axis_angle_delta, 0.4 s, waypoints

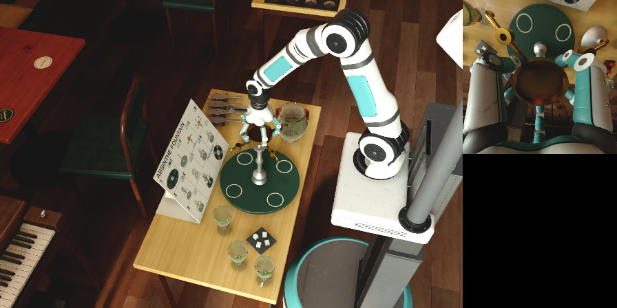R 475 -151 313, 0 0 -100, -68 -74 0, 91, tips 0 -53 146, 51 -16 146, 32 43 146, -32 44 146, -51 -16 146. Base. Camera 204 952 1609, 21 -59 -78, -96 -27 -5

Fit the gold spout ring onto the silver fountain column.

position: -0.1 -0.4 -1.2; rotation: -0.94 0.33 0.03 0.4; gripper: 7.6; thumb: 0.0 1.7 -0.4; index: -2.5 0.5 -0.6; middle: -1.3 -2.1 -0.6; ring: 1.3 -2.0 -0.5; little: 2.4 0.7 -0.6
base: 0.0 0.0 0.0
